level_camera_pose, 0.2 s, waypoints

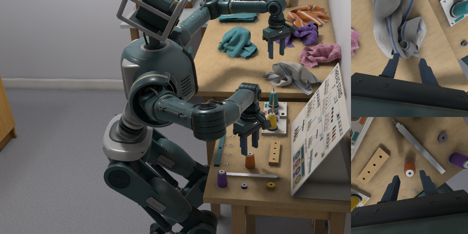R 163 942 1325, 0 100 0, -72 0 -69, 46. L 349 862 1876, 1 100 1, -88 1 -47, 46. Base. Camera 1021, -5 52 86, 100 9 0
R541736581500600500428500431046 L587715719501600501412501453046 B500500500

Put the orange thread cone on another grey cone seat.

hold
